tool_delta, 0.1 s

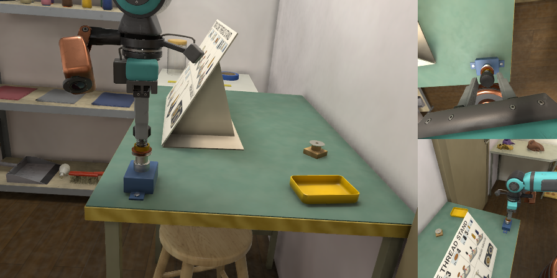R -101 221 607, 0 100 0, 17 1 -99, 42. Camera 335, 3 36 93, 100 -7 0

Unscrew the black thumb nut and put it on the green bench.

R500499502500500500500
